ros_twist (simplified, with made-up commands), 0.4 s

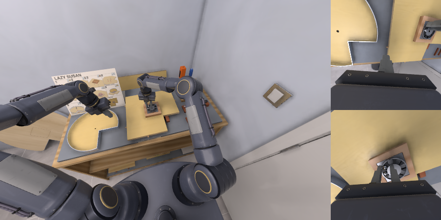R 606 -27 102, -1 0 -100, -33 -94 0, 23. L 495 210 200, 0 -26 -96, 2 -96 26, 0. Base. Head -14 52. Camera 47 -17 739, 60 -15 -79, -24 -97 0

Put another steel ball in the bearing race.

right_twist: {linear: {x: -0.031, y: -0.188, z: 0.045}, angular: {x: 0.00, y: 0.00, z: 0.08}}
right_gripper: {position: 0.023}
left_twist: {linear: {x: 0.000, y: 0.000, z: 0.000}, angular: {x: 0.00, y: 0.00, z: 0.00}}
left_gripper: {position: 0.000}
cmd_vel: {linear: {x: 0.000, y: 0.000}, angular: {z: 0.000}}
head: {pan: 0.00, tilt: 0.00}
